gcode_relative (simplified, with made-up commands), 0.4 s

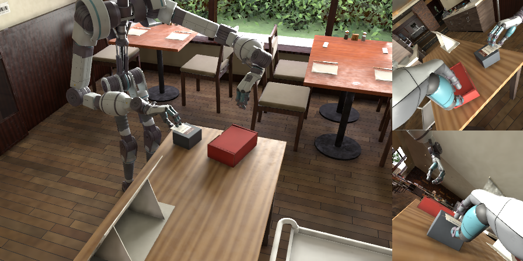R 572 -57 82, 74 19 -64, 62 15 77, 25, tips 22 35 153, 30 81 154, 6 81 154. L 792 231 200, 0 -1 -100, -25 97 0, 20, tips 21 -38 154, 30 -78 155, 6 -78 155. Base. Camera 1911 -1015 1111, -65 53 -54, 64 77 -1

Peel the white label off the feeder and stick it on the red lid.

T1 G91 G1 X-0.3 Y0.5 Z0.3 A0.0 B0.0 C0.0 S12.4
T1 M100 (thumb) 0.2 4.4 0.0
T1 M100 (index) 0.0 -6.8 0.1
T1 M100 (middle) 0.0 -6.8 0.0
T2 G91 G1 X0.0 Y0.0 Z0.0 A0.0 B0.0 C0.0 S20.2
